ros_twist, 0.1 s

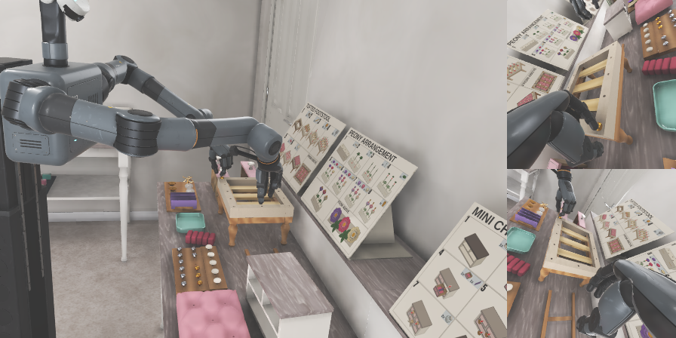R 647 38 255, 0 0 -100, 23 97 0, 42, tips 17 17 124, 26 76 124, 6 76 125, -13 40 66. L 458 448 172, 7 10 -99, -84 54 0, 9, tips 17 -26 124, 25 -60 122, 6 -44 75, -13 -40 67. Base. Camera 677 -1238 759, -5 95 -32, 99 8 8

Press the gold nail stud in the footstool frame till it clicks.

right_twist: {linear: {x: 0.000, y: 0.000, z: 0.000}, angular: {x: 0.00, y: 0.00, z: 0.00}}
right_gripper: {position: 0.042}
right_thumb: {thumb_x: 0.000, thumb_y: 0.000, thumb_z: 0.000}
right_index: {index_x: 0.000, index_y: 0.000, index_z: 0.000}
right_middle: {middle_x: 0.000, middle_y: 0.000, middle_z: 0.000}
right_ring: {ring_x: 0.000, ring_y: 0.000, ring_z: 0.000}
left_twist: {linear: {x: 0.001, y: 0.004, z: 0.046}, angular: {x: 0.00, y: 0.00, z: 0.00}}
left_gripper: {position: 0.016}
left_thumb: {thumb_x: 0.000, thumb_y: 0.000, thumb_z: 0.000}
left_index: {index_x: 0.000, index_y: -0.015, index_z: 0.001}
left_middle: {middle_x: 0.000, middle_y: 0.000, middle_z: 0.000}
left_ring: {ring_x: 0.000, ring_y: 0.000, ring_z: 0.000}
cmd_vel: {linear: {x: 0.000, y: 0.000}, angular: {z: 0.00}}
